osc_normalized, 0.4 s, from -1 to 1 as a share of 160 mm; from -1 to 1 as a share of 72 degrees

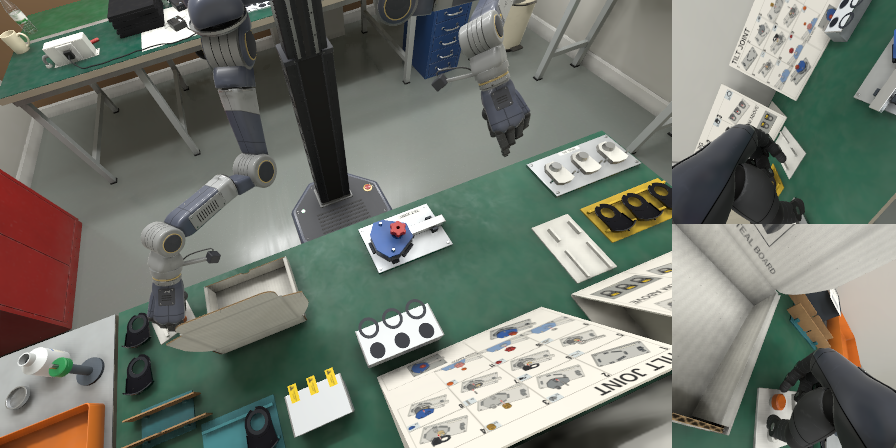R 516 -568 24, -7 -33 -94, 98 -20 -1, 18, tips 15 24 124, 15 70 125, 7 44 75, -10 40 66, -22 39 59. L 469 308 208, 7 34 -94, -98 20 0, 32, tips 15 -15 124, 15 -79 125, 6 -44 74, -10 -40 66, -21 -39 60. Base. Camera 869 -184 778, -51 9 -85, 34 93 -11

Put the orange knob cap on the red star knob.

[0.000, 0.000, 0.000, 0.000, 0.000, 0.000, 0.80, 0.000, 0.028, 0.000, 0.001, -0.034, 0.000, 0.000, 0.000, 0.000, 0.000, 0.000, 0.000, 0.000, 0.000, 0.000, 0.000, 0.000, 0.000, 0.000, 0.000, 0.000, 0.35, 0.000, 0.000, 0.000, 0.000, 0.000, 0.000, 0.000, 0.000, 0.000, 0.000, 0.000, 0.000, 0.000, 0.000, 0.000, 0.000, 0.000, 0.000]
